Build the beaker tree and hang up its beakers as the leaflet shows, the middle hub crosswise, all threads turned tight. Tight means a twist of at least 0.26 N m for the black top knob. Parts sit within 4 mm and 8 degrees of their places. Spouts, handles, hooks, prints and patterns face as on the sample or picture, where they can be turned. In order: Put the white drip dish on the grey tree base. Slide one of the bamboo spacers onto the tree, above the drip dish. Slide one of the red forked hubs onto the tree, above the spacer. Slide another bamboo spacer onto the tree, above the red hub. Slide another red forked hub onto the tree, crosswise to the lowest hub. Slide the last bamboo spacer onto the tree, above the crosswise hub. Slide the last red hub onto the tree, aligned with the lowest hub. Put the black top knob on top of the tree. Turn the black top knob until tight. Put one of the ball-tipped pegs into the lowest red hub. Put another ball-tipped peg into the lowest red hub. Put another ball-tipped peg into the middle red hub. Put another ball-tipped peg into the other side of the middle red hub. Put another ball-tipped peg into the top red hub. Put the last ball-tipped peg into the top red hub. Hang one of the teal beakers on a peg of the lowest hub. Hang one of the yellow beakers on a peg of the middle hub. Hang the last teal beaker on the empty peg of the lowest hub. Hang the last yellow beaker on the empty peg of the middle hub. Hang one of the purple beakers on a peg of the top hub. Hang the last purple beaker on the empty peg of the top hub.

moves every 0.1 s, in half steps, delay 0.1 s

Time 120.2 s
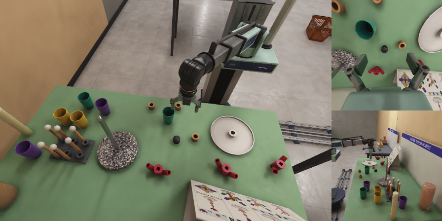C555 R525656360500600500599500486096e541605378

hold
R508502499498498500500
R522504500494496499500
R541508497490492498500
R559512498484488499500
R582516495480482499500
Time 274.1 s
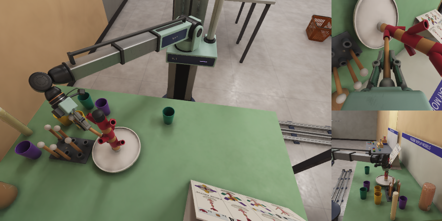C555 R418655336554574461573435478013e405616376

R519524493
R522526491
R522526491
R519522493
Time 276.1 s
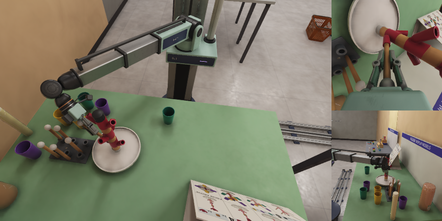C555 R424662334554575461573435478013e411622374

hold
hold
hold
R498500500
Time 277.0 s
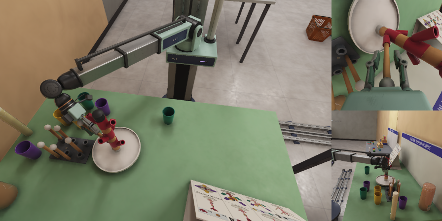C555 R424662334554575461573435478037e410622374

R472462520
R465450527
R454434535
R443422539502500500500
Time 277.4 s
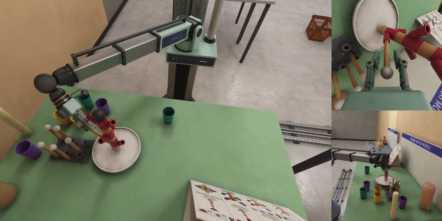C555 R420656337554575461573435478037e407618376

R435416526509500510500
R432418507516498523500
R440438482523496532500
R449460467526496537503
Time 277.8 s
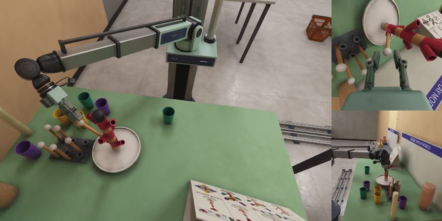C555 R410643340549580465577442475037e400605378

R458486461528496539500
R465502458530498541500
R471520457530498541500
R475532455530496541500
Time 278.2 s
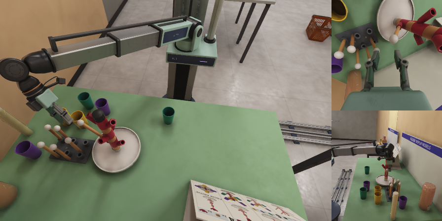C555 R403641334531593479588464470040e401594366

R477550456530496541500
R479564458528496541500
R485576467523498534500
R490580476516498525500
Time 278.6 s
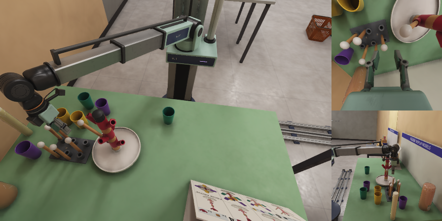C555 R399649327509599495594490468040e408596351

R494570487
R497556493
R498534498
hold
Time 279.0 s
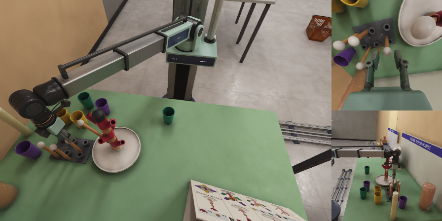C555 R398659325501600500595499468040e413606345

hold
hold
hold
R500512500
R500526500500500502500
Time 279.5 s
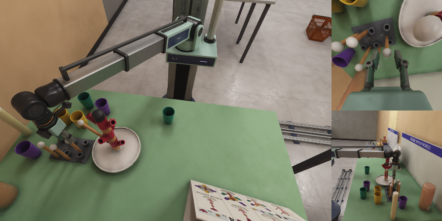C555 R398661325501600500595499468040e413608345

R502548498
R502564498
R502572498
R500574500
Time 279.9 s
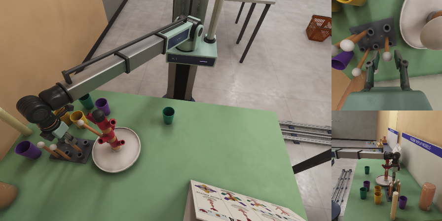C555 R398665325500600500595500468040e413613345

R500566500
R500554500
R500542500
R500532500
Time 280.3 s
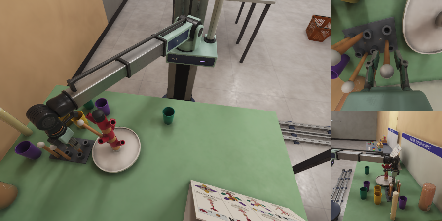C555 R398678325500600500595500468040e414623345

R500518500
hold
hold
R500502500502498500460
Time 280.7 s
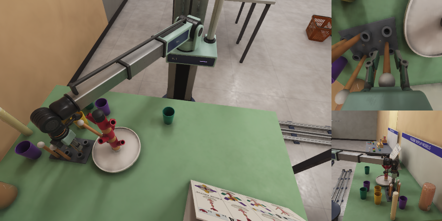C555 R398682325500600500595500468040e414626345

hold
hold
R500500500500500500500
hold
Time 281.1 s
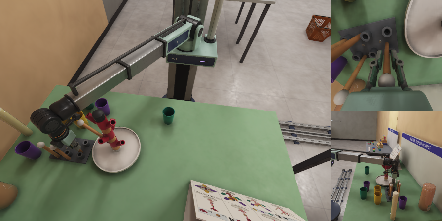C555 R398682325500600500595500469013e414627344

hold
hold
hold
R500486500
R500470500
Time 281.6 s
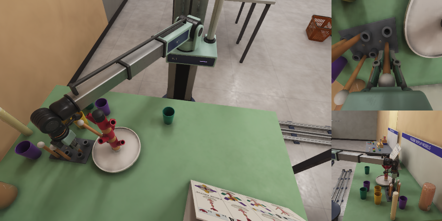C555 R398682325500600500595500469013e414627345

R500448500
R502430498
R516410490502498502500
R532396481503496507500
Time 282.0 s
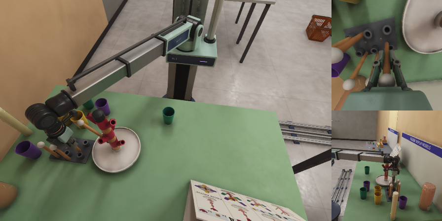C555 R398673325500600500595500469013e414621344

R550388470507492509500
R563388462508490513500
R574390456508490513500
R581396451508488515500
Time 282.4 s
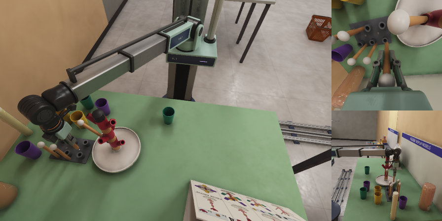C555 R406656320494600503596506473013e422605340

R589402450509488518500
R594410447509488520500
R604424446509488522500
R612438448506488523500
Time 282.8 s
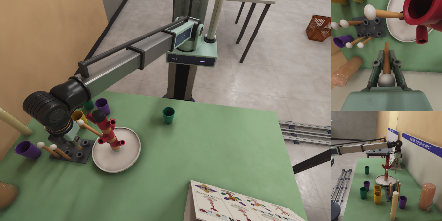C555 R421641312484598507596517480013e439592331

R622460451506490527500
R630482461505490531500
R634500476505492533500
R636514496507494534500
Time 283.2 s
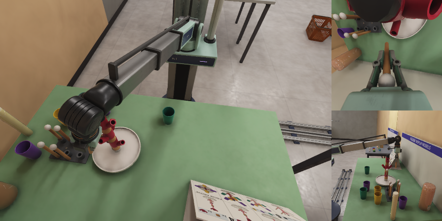C555 R440634305469595509594532486013e463586323

R632526520509496534500
R627534540513496533500
R616544556515498533500
R603550564515500531500
